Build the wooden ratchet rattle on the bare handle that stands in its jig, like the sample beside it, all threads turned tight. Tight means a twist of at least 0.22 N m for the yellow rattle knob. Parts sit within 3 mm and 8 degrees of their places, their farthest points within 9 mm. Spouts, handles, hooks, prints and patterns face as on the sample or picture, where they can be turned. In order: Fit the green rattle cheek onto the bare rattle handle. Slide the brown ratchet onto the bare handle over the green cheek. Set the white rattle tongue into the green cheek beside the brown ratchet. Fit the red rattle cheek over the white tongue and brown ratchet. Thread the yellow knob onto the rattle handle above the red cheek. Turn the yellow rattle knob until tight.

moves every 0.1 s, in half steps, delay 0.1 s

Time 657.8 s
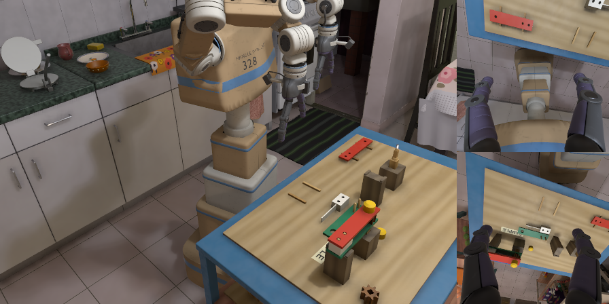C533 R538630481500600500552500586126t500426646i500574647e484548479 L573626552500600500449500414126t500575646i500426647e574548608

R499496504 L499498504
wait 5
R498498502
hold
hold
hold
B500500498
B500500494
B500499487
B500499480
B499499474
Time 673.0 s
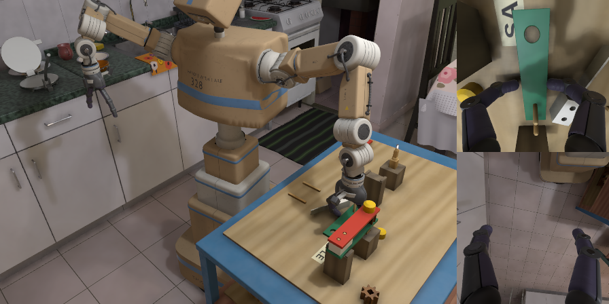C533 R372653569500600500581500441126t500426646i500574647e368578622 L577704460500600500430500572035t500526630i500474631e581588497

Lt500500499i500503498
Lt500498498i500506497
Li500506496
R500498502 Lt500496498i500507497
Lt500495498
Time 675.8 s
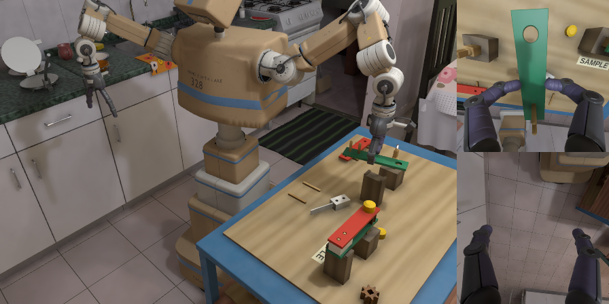C533 R372653569500600500581500441126t500426646i500574647e368578622 L598661479500600499447499415033t500525630i500476631e597572534

L529496530500424498500
L529496530500424498500
L527496530500424500500
L529498530500424500500
L529498530502428500500
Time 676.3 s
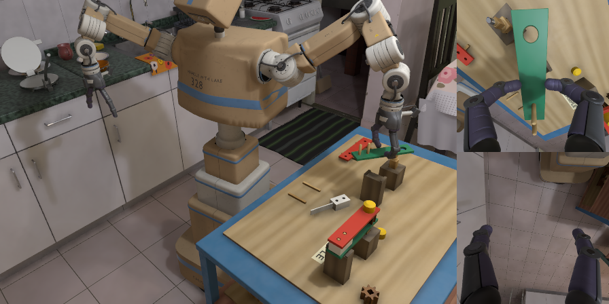C533 R372653569500600500581500441126t500426646i500574647e368578622 L607661488500600499524499403033t500525630i500476631e601575540

L527498528502430500500e504502516
L521502521500444500500e504502514
L515504516500460500500
L507502509500478500500
L501500504
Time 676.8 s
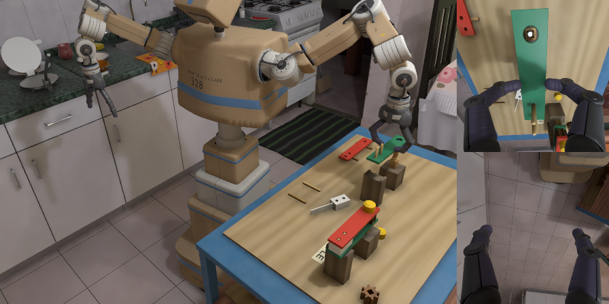C533 R372653569500600500581500441126t500426646i500574647e368578622 L613662493500600500569500428033t500525630i500476631e603577545

hold
hold
L498506502
L498518502502500498500
L500528502
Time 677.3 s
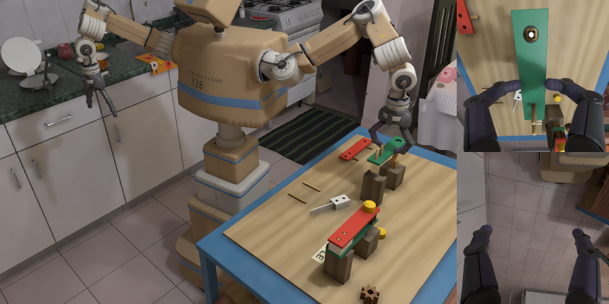C533 R372653569500600500581500441126t500426646i500574647e368578622 L613664493500600500570500428033t500525630i500476631e603577545

L500530502
L498526502
L498518502
L500524502
L500530502
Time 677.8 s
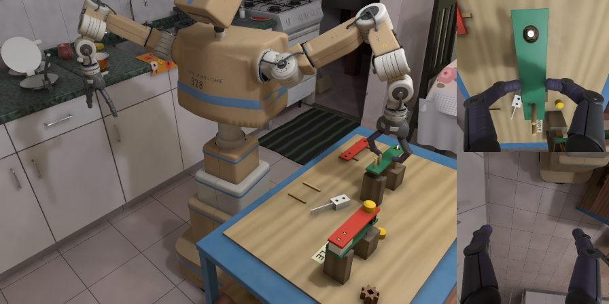C533 R372653569500600500581500441126t500426646i500574647e368578622 L613671493501600501570500428033t500525630i500476631e605581543

L500528502
L499524504
L497516505
L499508504500502500500i500518492
hold
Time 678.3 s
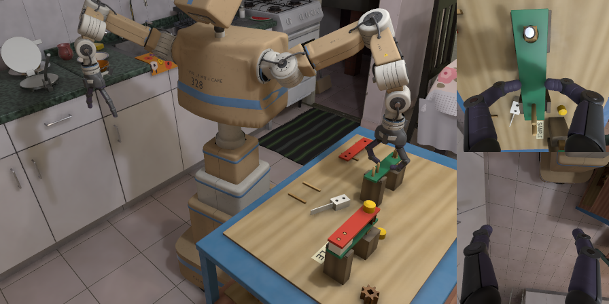C533 R372653569500600500581500441126t500426646i500574647e368578622 L612678493501600501569500428033t500525630i500476631e607585542

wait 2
L499498504t500494497i500509497
L499496504t500501500i500501500
Lt500502500i500498500
L500494502500502500500t500501500i500499500
L499478492500508500500t500503500i500496500
L496458476500518500500t500504500i500495500
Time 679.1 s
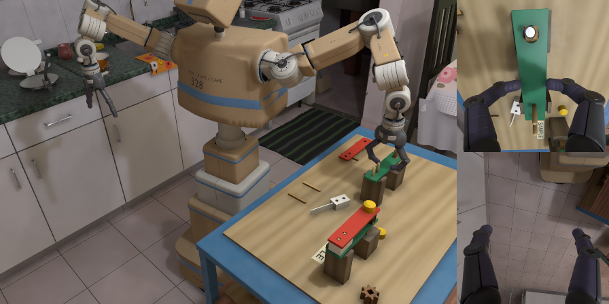C533 R372653569500600500581500441126t500426646i500574647e368578622 L612678493501600501569500427035t500527630i500475631e607585542

L492446451498534500500
L487442429498550500500
L485446419500556500500
L485450419500556500500
L488460435498546500500
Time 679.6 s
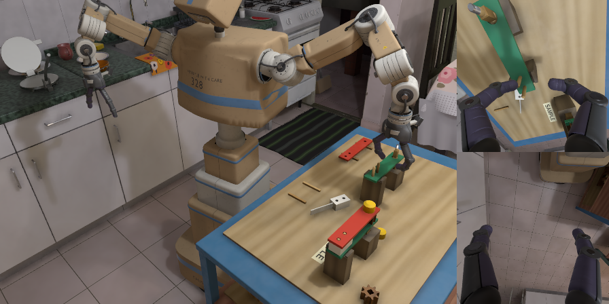C533 R372653569500600500581500441126t500426646i500574647e368578622 L610665478501600501539500408044t500530630i500470631e600579529

L492472459498530500500
L497484480498516500500
L499494496
hold
L498496502500500500500
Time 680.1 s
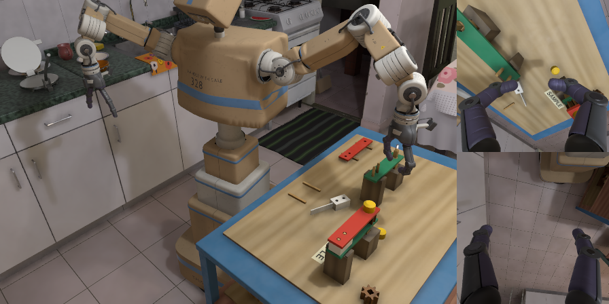C533 R372653569500600500581500441126t500426646i500574647e368578622 L608659467501600500515500401044t500531630i500470631e594576520

hold
hold
L501498504
B504500500
B512501500
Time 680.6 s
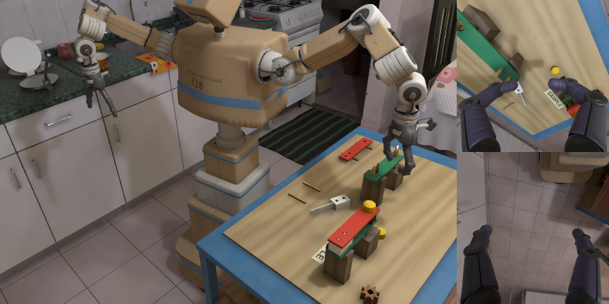C533 R372653569500600500581500441126t500426646i500574647e368578622 L608659467501600500515500401044t500531630i500470631e594576520

B520501500
B528502500
B534502500
B539502500
B542502500
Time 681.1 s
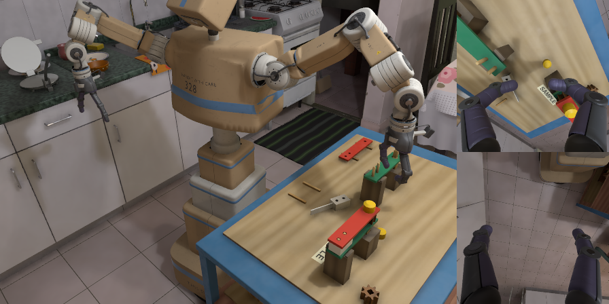C533 R366653558500600500581500441126t500426646i500574647e362578611 L601660456501600500515500401044t500531630i500470631e587576509

B546503499
B546503499
B545503500
B543503500
B538502500
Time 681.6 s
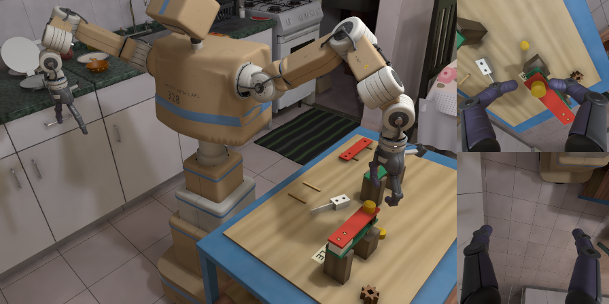C533 R353653538500600500581500441126t500426646i500574647e349578591 L588660435501600500515500401044t500531630i500470631e574576489

B533502500
B526502500
B518501500
B510500500
hold
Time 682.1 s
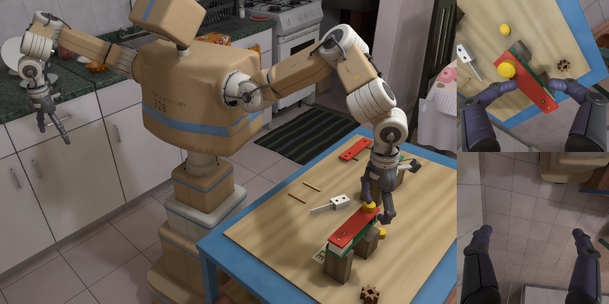C533 R344653524500600500581500441126t500426646i500574647e340578578 L579660422501600500515500401044t500531630i500470631e566576475

hold
hold
hold
hold
hold
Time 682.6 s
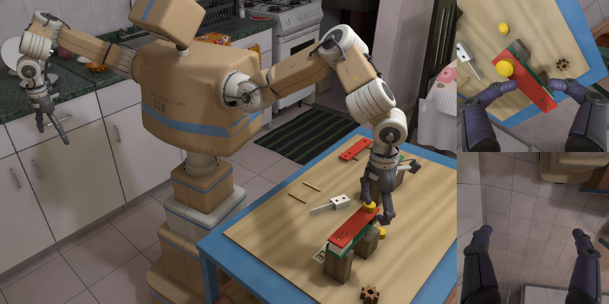C533 R344653524500600500581500441126t500426646i500574647e340578577 L579660421501600500515500401044t500531630i500470631e565576474

hold
L498498490500510500500
L493506471500520500500
L490526447500534500500
L487544429498546500500
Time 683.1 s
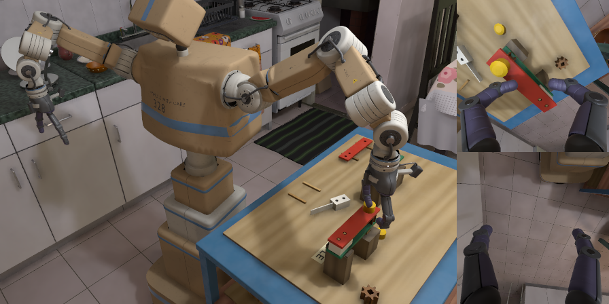C533 R344653524500600500581500441126t500426646i500574647e340578577 L578660418501600500507500400044t500531630i500470631e563577471

L486558421498552500500
L486564423498552500500
L490576435498544500500
L493582453498534500500
L496572474496520501500
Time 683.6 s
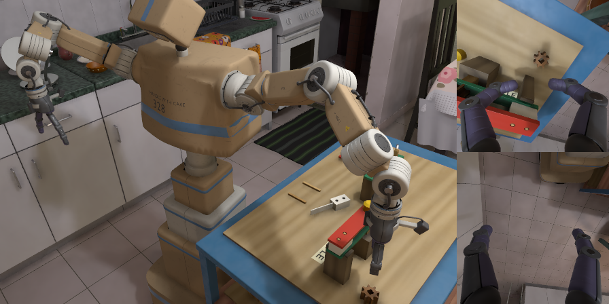C533 R343653524500600500581500441126t500426646i500574647e340578577 L574677398500600501464501407044t500531630i500470631e553590451

L498550490
L500524500
L498504502498500500500
hold
hold
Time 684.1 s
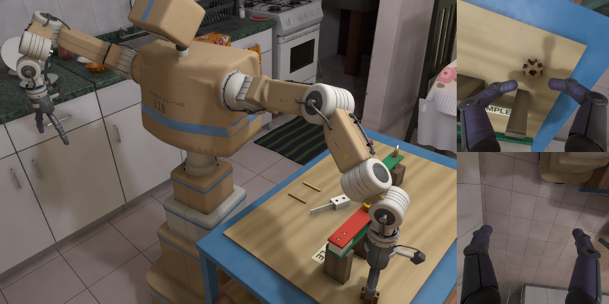C533 R344653524500600500581500441126t500426646i500574647e340578577 L574690394500600500456500410044t500531630i500470631e552598447

L501508504
L501520504
L498528502500502500500
L499534504
L501536504498500500500
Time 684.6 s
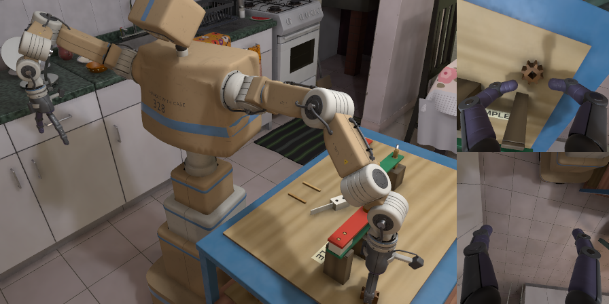C533 R344653524500600500581500441126t500426646i500574647e340578577 L574694394500600500455500411044t500531630i500470631e552601446

L500534502t500497500i500506500
L500522502t500491500i500512500
L498510502t500487500i500512500
Lt500488500i500511500
Lt500502499i500503498
